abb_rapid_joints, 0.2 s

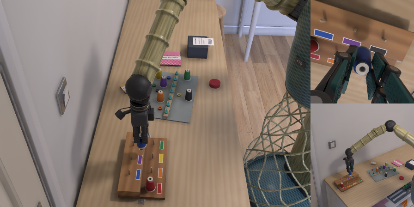R joints 116 5 38 78 -46 -55 67, 848 24 150, -1 -1 -100, -36 -93 1, 26. Torso joints 694. Base. Camera 1066 863 1080, -23 -71 -67, -95 31 0
MoveAbsJ [115.6,5.4,38.3,78.4,-46.4,-55.2,67.0], vmax, fine, tool0;
g_MoveTo 26.4;
Set_torso [693.8];
Set_base [0.0,0.0,0.0];

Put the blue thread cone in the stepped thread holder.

MoveAbsJ [112.0,1.4,40.0,69.2,-45.4,-58.8,65.2], vmax, fine, tool0;
g_MoveTo 22.1;
